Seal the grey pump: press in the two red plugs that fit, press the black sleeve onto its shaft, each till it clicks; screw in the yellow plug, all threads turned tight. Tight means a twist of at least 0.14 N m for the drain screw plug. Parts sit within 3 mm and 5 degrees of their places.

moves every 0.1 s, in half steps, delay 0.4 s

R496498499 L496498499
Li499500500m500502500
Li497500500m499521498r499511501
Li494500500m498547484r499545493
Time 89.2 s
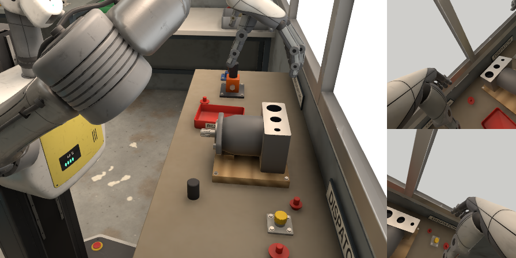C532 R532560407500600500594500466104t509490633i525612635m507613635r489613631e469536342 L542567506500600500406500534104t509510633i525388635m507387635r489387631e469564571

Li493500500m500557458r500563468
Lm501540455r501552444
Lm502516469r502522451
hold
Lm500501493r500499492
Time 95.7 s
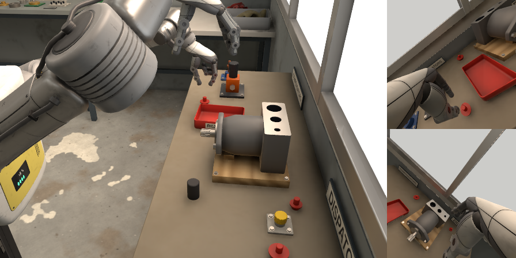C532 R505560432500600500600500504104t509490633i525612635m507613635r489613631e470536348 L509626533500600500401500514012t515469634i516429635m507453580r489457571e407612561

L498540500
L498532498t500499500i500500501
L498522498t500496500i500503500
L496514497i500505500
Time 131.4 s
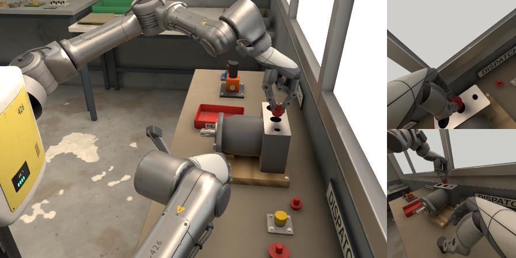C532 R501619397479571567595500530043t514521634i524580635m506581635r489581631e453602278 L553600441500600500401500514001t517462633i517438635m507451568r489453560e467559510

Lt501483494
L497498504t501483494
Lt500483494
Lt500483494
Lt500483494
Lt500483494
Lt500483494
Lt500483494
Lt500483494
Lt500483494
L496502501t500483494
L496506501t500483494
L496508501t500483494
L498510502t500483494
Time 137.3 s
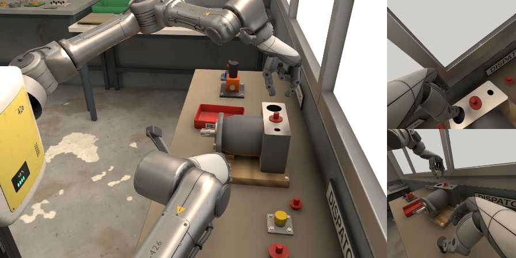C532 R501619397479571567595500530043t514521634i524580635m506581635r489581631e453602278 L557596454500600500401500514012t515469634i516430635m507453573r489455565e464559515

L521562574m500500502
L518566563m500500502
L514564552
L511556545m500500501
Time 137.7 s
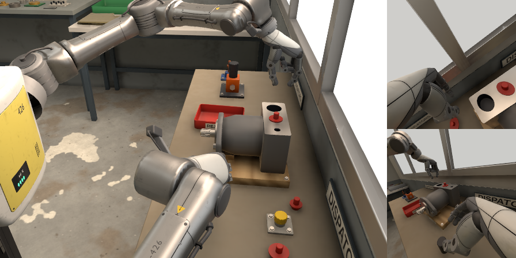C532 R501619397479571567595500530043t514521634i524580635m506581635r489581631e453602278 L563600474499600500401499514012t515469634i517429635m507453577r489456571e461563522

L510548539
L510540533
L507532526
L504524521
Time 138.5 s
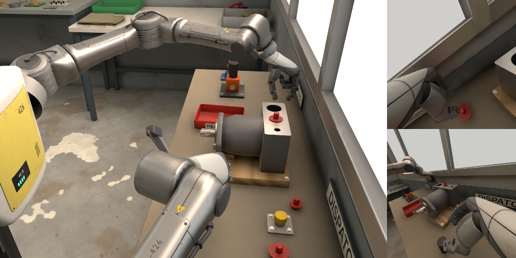C532 R501619397479571567595500530043t514521634i524580635m506581635r489581631e453602278 L570622495499600500401499514012t515469634i517429635m507453580r489457571e460576527

hold
hold
hold
hold
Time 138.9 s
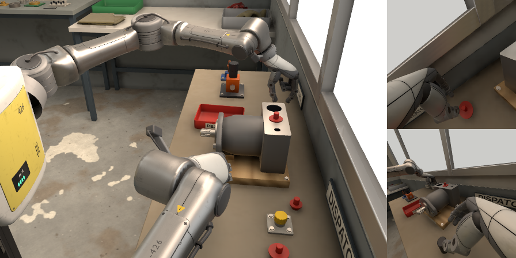C532 R501619397479571567595500530043t514521634i524580635m506581635r489581631e453602278 L571625497499600500401499514012t515469634i517429635m507453580r489457571e460577528

L496496497
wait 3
L498518500e505508495
L498538500498498500500e505514497
L496550501
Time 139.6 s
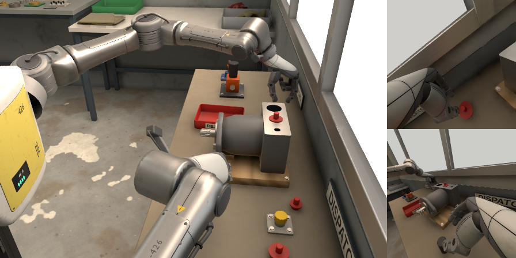C532 R501619397479571567595500530043t514521634i524580635m506581635r489581631e453602278 L570625497500600500401500513012t515469634i517429635m507453580r489457571e460577528

L496548501
L498542500500500498500
L498534500t500499500
L498524500t501496500i500504500
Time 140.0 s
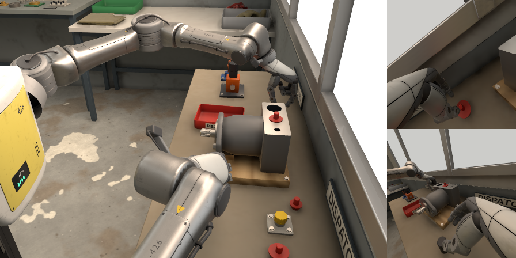C532 R501619397479571567595500530043t514521634i524580635m506581635r489581631e453602278 L571630497500600500401500513012t515469634i517429635m507453580r489457571e461578528

L496516499
L498508500t501496500i500504500
Lt500497500i500504500
Lt500497500i500504500
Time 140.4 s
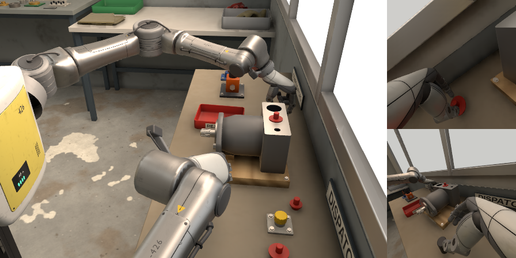C532 R501619397479571567595500530043t514521634i524580635m506581635r489581631e453602278 L571639497500600500401500513012t515469634i517429635m507453580r489457571e460583529

Lt500497500i500504500
Lt500497500i500505500
Lt500497499i501504499
L496494499t501490497i502511496m500500498r500500498
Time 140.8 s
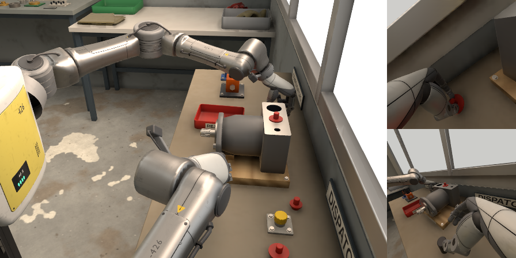C532 R501619397479571567595500530043t514521634i524580635m506581635r489581631e453602278 L571641497500600500401500513004t516464634i517434635m507453580r489457571e461584529

L496478499t502482494i503517493m500500496r500500497
L496458499t502481493i503517493r500500497
L494434491t502480493i503518493m500500497r500500497
L490418480t502481493m500500497r500500497e502458488
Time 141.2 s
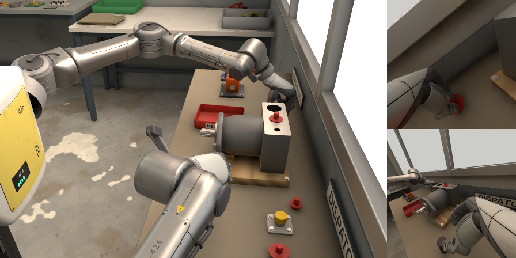C532 R501619397479571567595500530043t514521634i524580635m506581635r489581631e453602278 L571640497500600500401500513002t516463634i517437636m507453580r489457571e461584529

L485406464t502481493m500500497r500500497
L481404455t502481493m500500497r500499497
L478404450t502481493m500500497r500499497
L476404448t502481493m500500497r500499497
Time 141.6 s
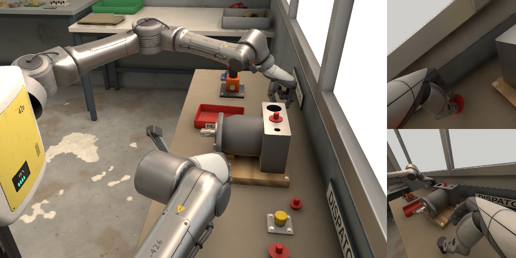C532 R501619397479571567595500530043t514521634i524580635m506581635r489581631e453602278 L570631496500600500401500512000t517462634i517438635m507452575r489457567e460581529

L475408446t502481493m500500497
L474412439t502481493m500500497r500499498e508456471
L471428433t502481493m500499498e508456469
L468444426t502481493m500499498r500498499
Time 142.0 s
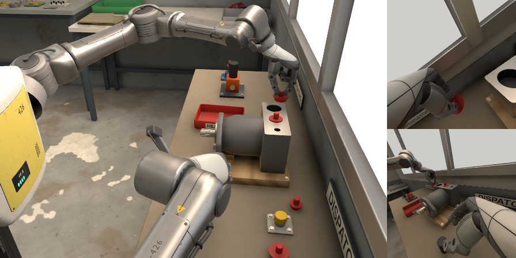C532 R501619397479571567595500530043t514521634i524580635m506581635r489581631e453602278 L566611487501600500401501512001t517462634i517438635m507452572r489456563e459571527

L469470424t502481493
L470494428t501481493
L474510439t501481493
L478516450t501481493
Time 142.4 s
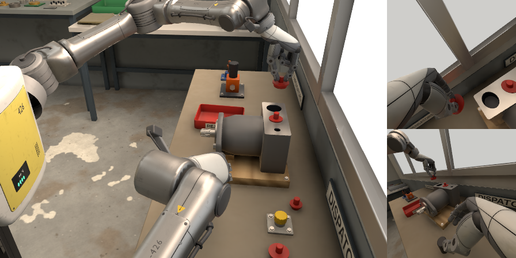C532 R501619397479571567595500530043t514521634i524580635m506581635r489581631e453602278 L561595474501600500401501512001t517462634i517438635m507452568r489454561e460561523

L484522468t501481493
L491526486t501481493
L496524497t501481493
L498518502t501481493
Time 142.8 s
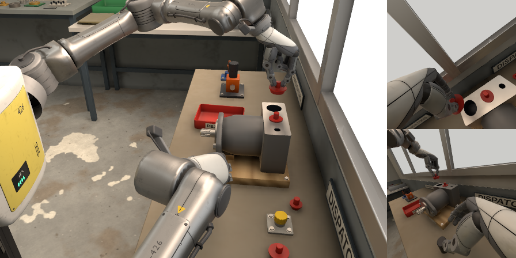C532 R501619397479571567595500530043t514521634i524580635m506581635r489581631e453602278 L556594460501600500401501512001t517462634i517438635m507451567r489453560e461559519

L498508502t501481493
Lt501481493
Lt501481493
Lt501481493
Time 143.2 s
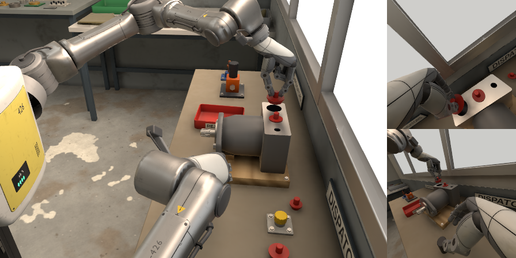C532 R501619397479571567595500530043t514521634i524580635m506581635r489581631e453602278 L555599456500600500401500513001t517462634i517438635m507451567r489453560e462561519

Lt501481493
L498502500t501481493
L498508500t501481493
L498512500t501481493
L498510502t501481493
L496510501t501481493
L496510501t501481493
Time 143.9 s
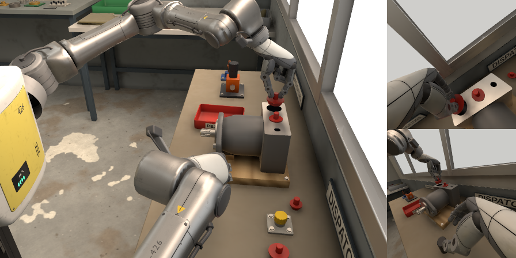C532 R501619397479571567595500530043t514521634i524580635m506581635r489581631e453602278 L555600456500600500401500513001t517462634i517438635m507451567r489453560e462562519

L498510502t501481493
L500510502t501481493e503502496
L498510500t501481493
L498510500t501481493
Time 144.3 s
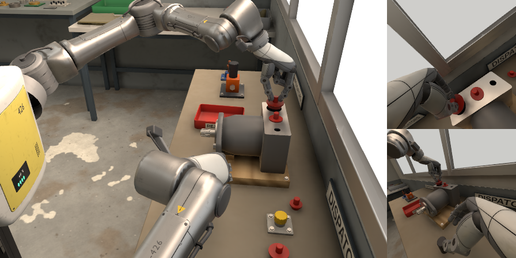C532 R501619397479571567595500530043t514521634i524580635m506581635r489581631e453602278 L555603456500600500401500513001t517462634i517438635m507451567r489453560e462563520

L498510502t501481493
L498512502t501481493
L498512500t501481493
L498516500t501481493
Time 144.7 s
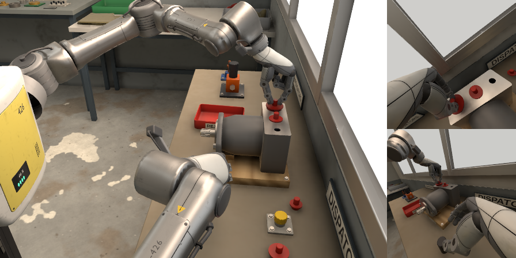C532 R501619397479571567595500530043t514521634i524580635m506581635r489581631e453602278 L555605456500600500401500513001t517462634i517438635m507451567r489453560e462563520

L498520500t501481494
L498524500t501482494
L498526500t501482494
L500530500t501482494
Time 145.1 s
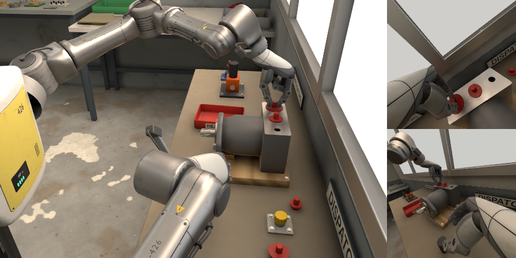C532 R501619397479571567595500530043t514521634i524580635m506581635r489581631e453602278 L555607456501600500401501512001t517462634i517438635m507451567r489453560e462564520

L500536500t501482494
L500540500t501481494
L500546500t501482494
L502502500500500502500t501482494
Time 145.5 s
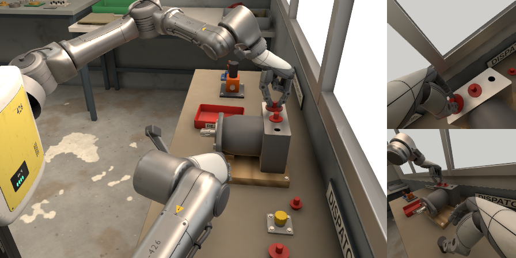C532 R501619397479571567595500530043t514521634i524580635m506581635r489581631e453602278 L554607456501600500401502512001t517461634i517438635m507451567r489453560e463565520

Lt501482494
L500504500t502481493
Lt502479492i502515494
Lt502479493i503515494
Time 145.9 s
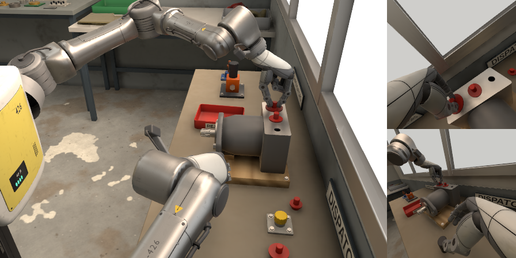C532 R500618397479571567595500530043t514521634i524580635m506581635r489581631e453603278 L554607456502600499401502512001t517461634i517438635m507451567r489453560e463565520

Lt502480493
L498504500t502480493i503517493
L496498499502502502500t502480493
L496494499t502480493
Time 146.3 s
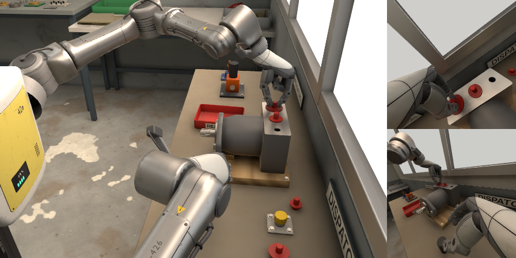C532 R501619397479571567595500530043t514521634i524580635m506581635r489581631e453603278 L555607456501600499401501512001t516463634i517439635m507451567r489453560e463565520

L498494500500500500500t502480493
Lt502480493
Lt502480492
Lt502480492
Lt502480492
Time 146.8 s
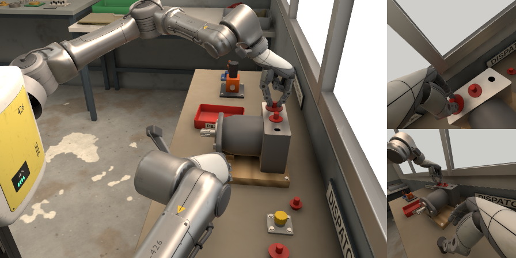C532 R501619397479571567595500530043t514521634i524580635m506581635r489581631e453602278 L555607456500600500401500513001t516462634i517438635m507451567r489453560e463565520

Rt499496501i499506502m500494497r500498499 Lt502480493
Rt498486502i497516503m499481485r499483492 Lt502480493
Rt496477500i494525500m499470465r499468474 Lt502480493
Rt496475498i494523497m500475458r500467454 Lt503480493
Ri495515496m501488465r500482453 Lt503480492i503517493
Rt499492498m501497485 Lt503480492
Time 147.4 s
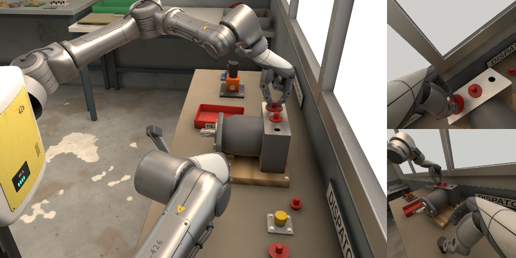C532 R501619397479571567595500530044t514520634i524582636m506579634r489581631e453602278 L555607456500600500401500513001t516462634i517438635m507451567r489453560e462565520

Rm501499493 Lt503480493
Rm500500496r500500496 Lt503480493
Rr500500498 Lt503480493
Lt503480493
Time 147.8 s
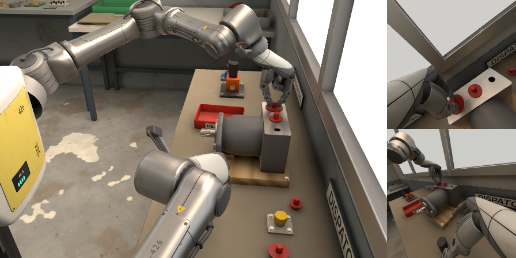C532 R501619397479571567595500530070t509492634i517610635m506547588r488543584e453602278 L555607456500600500401500513001t516462634i517438635m507451567r489453560e462565520

Lt503480492
Lt503480492
Lt503480493
hold
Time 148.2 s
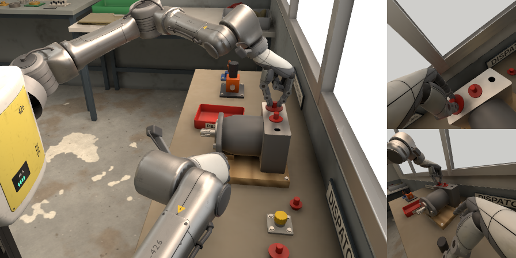C532 R501619397479571567595500530073t509490633i516613634m506547580r489543572e453602278 L555607456500600500401500513001t516462634i517438635m507451567r489453560e462565520

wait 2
R496518501t501506501i500491502 L498498500t501489497i501509497
R496536501t502510501i500488502 Lt500500499i500501500
R498540500t502511501i500486501 Lt500501500i500499500
R498532500t502510500i500489500 L498494500
R498524502t502510500i500490500 L496474501t500500499i500499500
R496516501t502510500i500490500 L494454507t500500499i500499500
Rt502511500i500490500 L487446534t499504500i499495500m500500501
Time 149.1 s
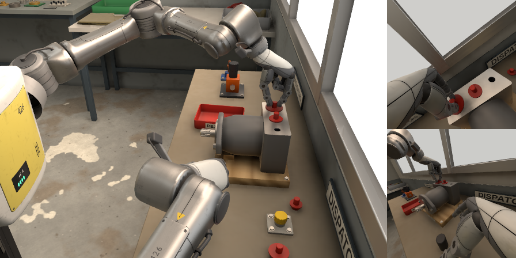C532 R501624397479571567595500530060t510498634i516602636m506547580r489543572e452604278 L555607456500600500401501513003t516464634i517437635m507451567r489453560e463565520

Rt502510500i500490500 L477454563t499508501i499491500m500500502r500502505
Rt502509500i500495500 L470468588t498510500i499488500m500502508e457486548
Rt500501500i500495499 L468480597t499509500i500490500m500501505r500501506
Rt501517497i502479495m500500498r500501498 L467488599i500494500m500501507r500501506
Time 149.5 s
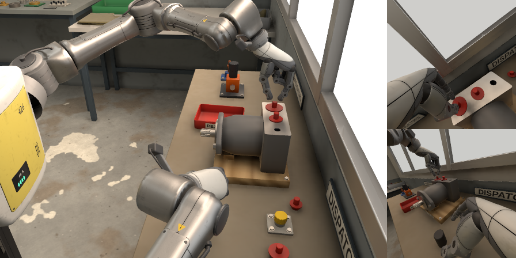C532 R501628397479571567595500530040t512511634i516588636m506547580r489543572e452607278 L554601457500600500401501513005t516465633i517436635m507451567r489453560e462563520

Rt500498500i500499500m500501500r500501500 L467492599m499500506
Rt500499500r500500501 L468492595r500501503
Rr500499501 L469492590r500501502
Rm500500501 L471492580m500500501e457498532
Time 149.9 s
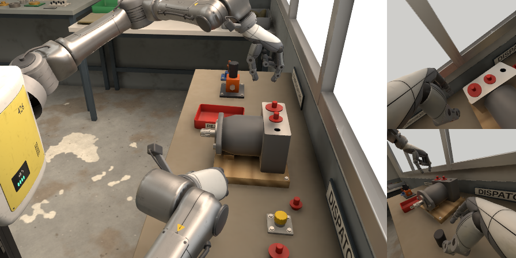C532 R501628397479571567595500530027t513520634i517579635m506547580r489543571e451607278 L548595475501600499401501513022t514476634i516423635m507453574r489455567e453560530

L473492570
L478492559
L481496551m500500501
L485496542
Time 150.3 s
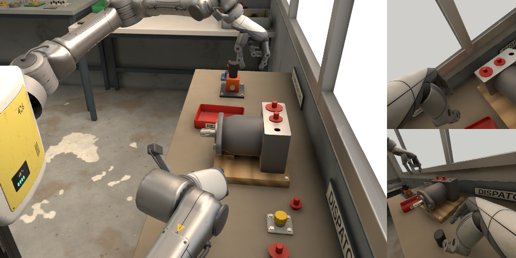C532 R501628397479571567595500530026t514522634i517579635m506548580r489543572e451607278 L542594495501600499401501513024t514477634i516421635m506453579r489457571e441561541

L487494534
R498500500 L491494525
L493496515
hold
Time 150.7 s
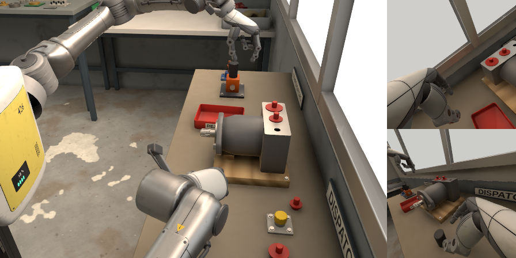C532 R501628397479571567595500530026t514522634i517580635m506547580r489543571e451608278 L538593507500600499401501513024t514477634i516421635m507453580r489457571e433561546

hold
hold
hold
hold
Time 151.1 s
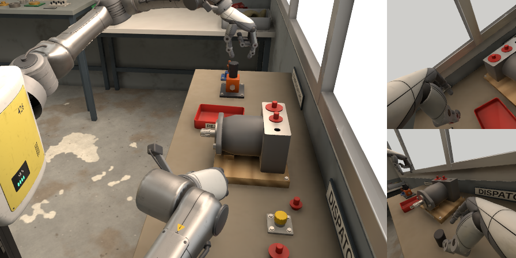C532 R501629398479571567595500530026t514522634i517580635m506547580r489543571e452608278 L537592512500600499401500513024t514477634i516421635m507453580r489457571e431561548

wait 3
R496512511
R493526525
R491534533
R491532533
R490530529
R489524522t500501500i499498500
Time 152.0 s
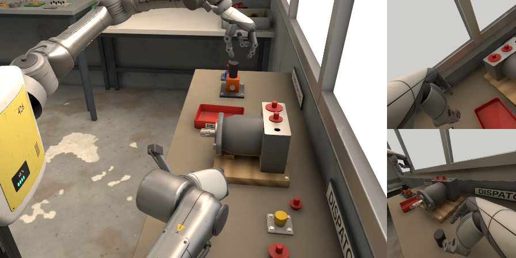C532 R501629398479571567595500530026t514522634i517580635m506547580r489543571e452608278 L537592511500600500401500513024t514477634i516421635m507453580r489457571e430561548

R490516516t501504501i500495500
R494510511i500495500
R497504505t501504500i500495500
Rt501505500i500495500
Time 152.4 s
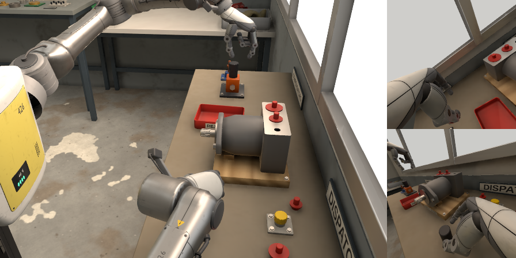C532 R499637405479571567595500530026t514522634i517580635m506547580r489543571e455613282 L537592512500600500401500513024t514477634i516421635m507453580r489457571e430561548

Rt501505500i500495500
Rt501504500i500495500
Rt501507498i501492498m500500499
R498500500t502523492i503476491m500500497r500501497
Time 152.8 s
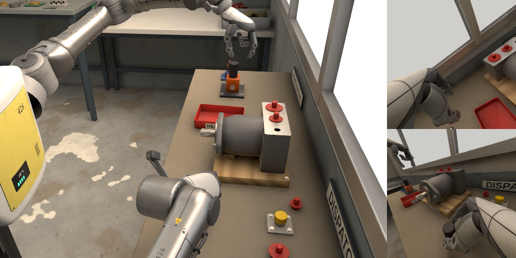C532 R498639408479571567595500530019t514525634i517575636m506547580r489543571e457615284 L537592512500600500401500513024t514477634i516421635m507453580r489457571e430561548

R498496500t504538484i506464483m500500496r500500497
R498480500t505542481i507462480r500500497
R496458499500498498500t505542481i508461480m500500497r500500497
R495440505494494491500t505541481m500500497r500500497
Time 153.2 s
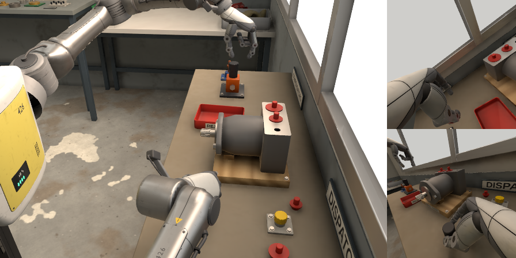C532 R498639408479571567595500530015t515529634i517571636m507547580r489543571e457615284 L537592512500600500401500513024t514477634i516421635m507453580r489457571e430561548

R492430511487488483500t505541481m500500497r500500497
R489440516480484477500t505541481m500500497r500501497
R484456517479482475500t505541481m500500497r500501497
R483470521479482475500t505541481m500500497r500501497
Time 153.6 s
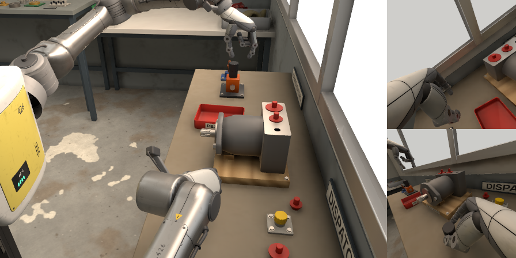C532 R498636408479571567595500530012t515530634i517570635m507547576r489543567e457613284 L537592512500600500401500513024t514477634i516421635m507453580r489457571e430561548

R481478525479482473500t505541481m500500497
R477486530477482473500t505541481m500501497r500501498
R475490532477480473500t505541481
R477494534479482475500t505541481r500502499
